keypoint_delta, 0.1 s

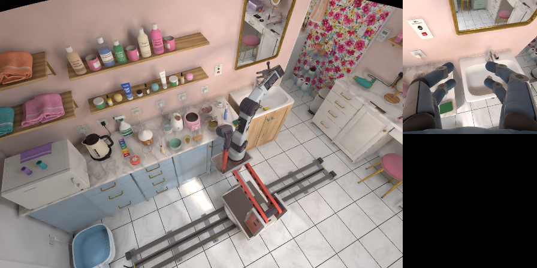R 512 1130 1482, -20 65 73, 96 0 26, 58, tips 19 -37 147, 18 37 146, -18 37 147, -18 -37 147. Base. Camera 1765, 0 80 60, 100 1 0

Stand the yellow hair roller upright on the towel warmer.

R499500501496501498505501500t500500500i500501500m500501500r500500500 B496463460
